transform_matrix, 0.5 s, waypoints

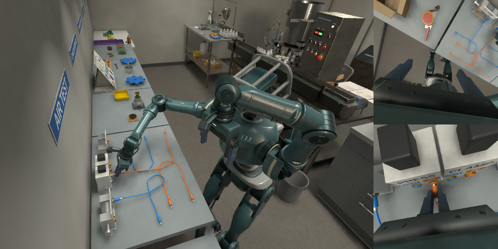R 583 -357 52, 43 -13 -89, -28 -96 1, 12. L 389 141 502, 0 0 -100, 0 -100 0, 110. Base. Camera 777 482 952, -50 -64 -58, -81 59 5
right matrix: 0.857 -0.279 0.432 0.583 -0.245 -0.960 -0.135 -0.357 0.453 0.010 -0.892 0.052; gripper: 0.012
left matrix: 1.000 0.001 0.004 0.389 0.001 -1.000 -0.001 0.141 0.004 0.001 -1.000 0.502; gripper: 0.110
base: 0.000 0.000 0.000

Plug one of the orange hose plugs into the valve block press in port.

right matrix: 0.835 -0.288 0.470 0.603 -0.244 -0.958 -0.152 -0.365 0.494 0.012 -0.870 0.053; gripper: 0.000
left matrix: 1.000 0.000 0.001 0.392 0.000 -1.000 0.000 0.139 0.001 0.000 -1.000 0.501
